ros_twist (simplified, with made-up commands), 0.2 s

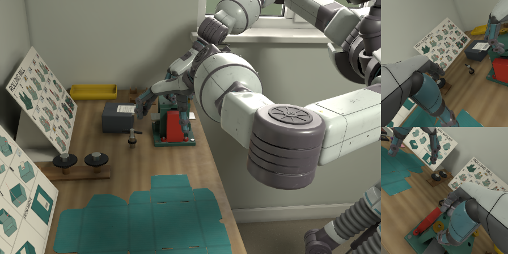R 659 -163 174, 3 3 -100, 83 56 4, 50, tips 17 20 154, 34 90 154, 9 90 154. L 678 80 202, 13 -4 -99, -96 25 -14, 119, tips 21 13 152, 34 -129 154, 9 -130 155. Base. Camera 503 1160 758, 8 -88 -47, -99 -11 5

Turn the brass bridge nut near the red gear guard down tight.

right_twist: {linear: {x: -0.039, y: 0.064, z: -0.002}, angular: {x: 0.00, y: 0.00, z: 0.00}}
right_gripper: {position: 0.048}
right_thumb: {thumb_x: 0.013, thumb_y: 0.005, thumb_z: 0.002}
right_index: {index_x: 0.000, index_y: 0.000, index_z: 0.000}
right_middle: {middle_x: 0.000, middle_y: 0.000, middle_z: 0.000}
left_twist: {linear: {x: 0.000, y: 0.000, z: 0.000}, angular: {x: 0.00, y: 0.00, z: 0.00}}
left_gripper: {position: 0.119}
left_thumb: {thumb_x: 0.000, thumb_y: 0.000, thumb_z: 0.000}
left_index: {index_x: 0.000, index_y: 0.000, index_z: 0.000}
left_middle: {middle_x: 0.000, middle_y: 0.000, middle_z: 0.000}
cmd_vel: {linear: {x: 0.000, y: 0.000}, angular: {z: 0.00}}
